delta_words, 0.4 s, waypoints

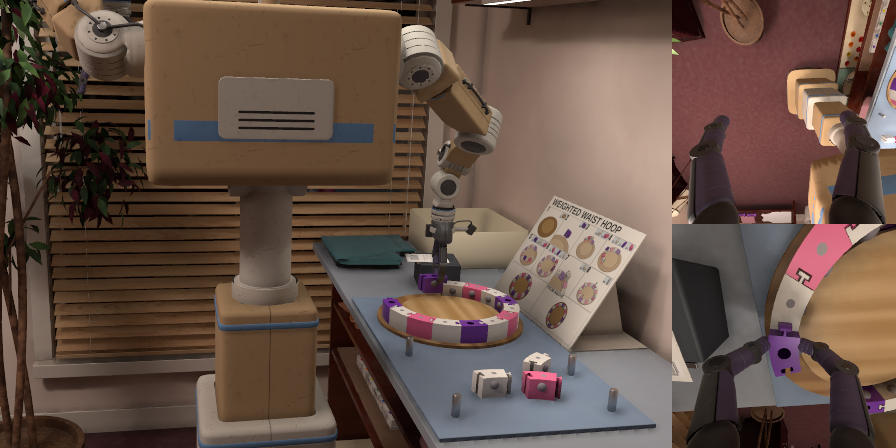R 282 555 1777, -1 100 0, 5 0 -100, 27, tips 0 -22 145, 0 22 145. L -455 101 1563, 0 100 0, 98 0 21, 126, tips 0 75 146, 0 -74 147. Base. Camera 1390, 1 23 97, 100 -4 0

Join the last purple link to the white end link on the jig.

R down 10 away 1 ccw 1 close 14t500532484i500455472 L right 0 tipaway 0 B500500500
